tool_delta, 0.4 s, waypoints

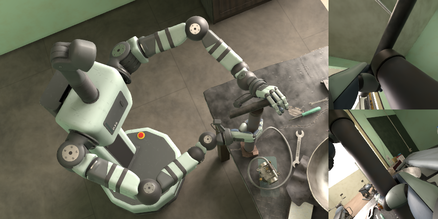R 140 1412 533, 67 3 74, 74 -4 -67, 0, tips 15 29 102, 17 47 105, 5 36 100, -10 40 99. L 193 1225 488, 55 9 -83, -6 100 6, 0, tips 12 -54 96, 18 -39 102, 5 -30 99, -9 -41 100. Camera 2584, -14 91 39, 99 15 0

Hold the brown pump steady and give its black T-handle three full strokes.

R499500501499500499500t501522491i500486494m499500500r500499500 L500503501500501500512t499529509i502479501m499478505r499488502
